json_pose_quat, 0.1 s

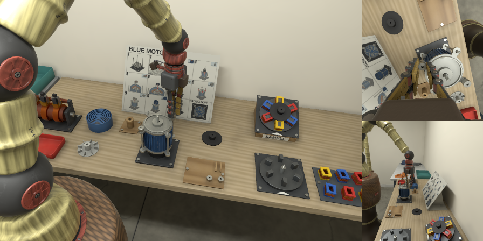R 584 -1 982, 0 0 -100, -100 -4 0, 18. Base. Camera -72 -399 1614, 66 36 -66, 51 -86 4
{"arm": {"position": [0.584, -0.001, 0.982], "rotation": [0.001, 0.722, -0.692, 0.000], "gripper": 0.018}, "base": [0.000, 0.000, 0.000]}

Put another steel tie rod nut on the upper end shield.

{"arm": {"position": [0.584, 0.000, 0.980], "rotation": [-0.001, 0.613, -0.790, 0.000], "gripper": 0.034}}
